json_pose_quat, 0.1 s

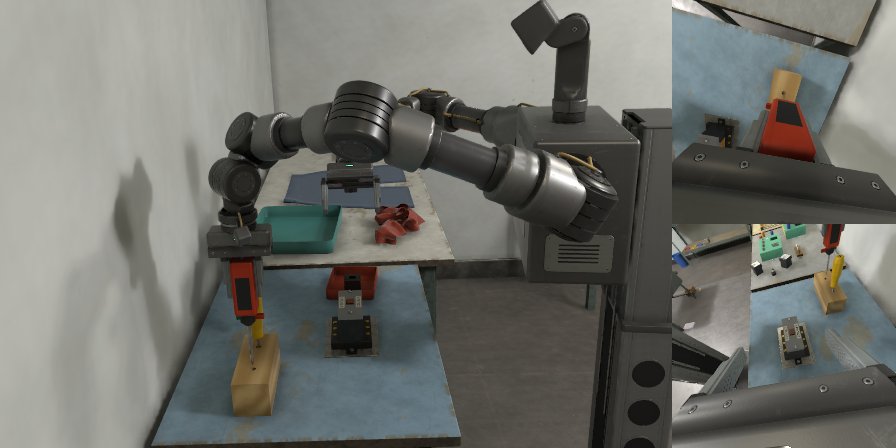R 505 -122 267, -13 81 -57, 99 16 0, 110. L 642 280 236, 0 2 -100, 99 16 0, 42. Base. Camera 258 1355 749, 18 -93 -33, -98 -17 -5
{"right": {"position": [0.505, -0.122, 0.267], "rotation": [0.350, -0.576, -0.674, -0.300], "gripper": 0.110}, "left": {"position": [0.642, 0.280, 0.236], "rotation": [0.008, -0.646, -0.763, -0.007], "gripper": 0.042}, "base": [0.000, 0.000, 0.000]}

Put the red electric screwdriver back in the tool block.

{"right": {"position": [0.505, -0.122, 0.268], "rotation": [0.350, -0.576, -0.675, -0.301]}, "left": {"position": [0.642, 0.280, 0.238], "gripper": 0.032}}
